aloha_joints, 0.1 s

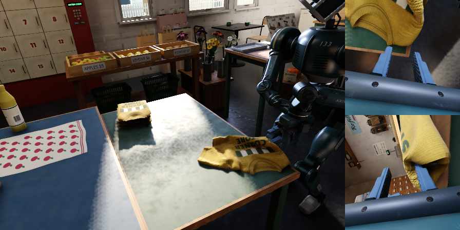R joints 46 -17 -89 63 -41 -83 7, 518 171 58, 100 -1 -7, -7 1 -100, 46. L joints 69 44 -61 85 70 -98 -63, 544 279 96, 9 0 -100, -99 14 -9, 39. Torso joints 287. Base. Camera 1198 727 618, -35 -81 -47, -90 43 -7
[1.200, 0.773, -1.063, 1.482, 1.228, -1.702, -1.108, 0.36, 0.797, -0.300, -1.556, 1.101, -0.717, -1.447, 0.114, 0.42, 0.287, 0.000, 0.000, 0.000]

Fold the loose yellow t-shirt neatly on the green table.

[1.172, 0.769, -1.076, 1.477, 1.229, -1.683, -1.169, 0.36, 0.797, -0.300, -1.556, 1.101, -0.717, -1.447, 0.114, 0.42, 0.287, 0.000, 0.000, 0.000]
